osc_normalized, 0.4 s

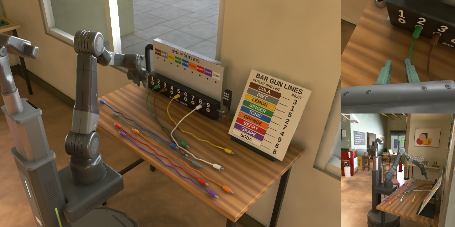R 606 223 106, 44 23 -87, 46 -89 0, 27. Base. Camera -513 -1095 1061, 59 58 -56, 70 -72 0

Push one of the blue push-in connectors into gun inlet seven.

[-0.264, 0.199, -0.007, 0.004, -0.020, 0.441, 0.51, 0.000, 0.000, 0.000]
